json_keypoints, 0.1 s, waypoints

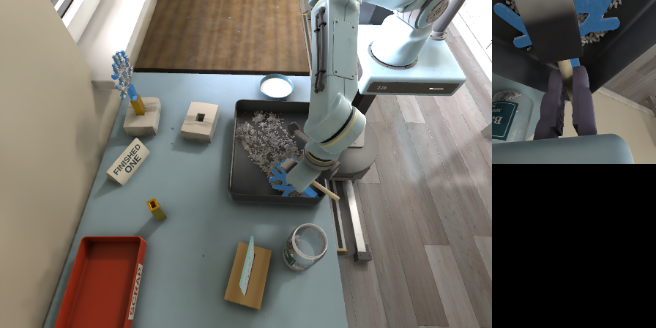R 572 -346 65, 1 1 -100, -71 70 0, 9. Base. Camera 865 -498 614, -51 0 -86, -2 100 1
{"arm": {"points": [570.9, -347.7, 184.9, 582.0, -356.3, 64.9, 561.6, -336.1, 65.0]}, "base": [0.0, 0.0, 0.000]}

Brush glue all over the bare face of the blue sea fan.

{"arm": {"points": [582.8, -335.6, 180.5, 580.1, -352.0, 61.2, 565.8, -338.1, 61.3]}}
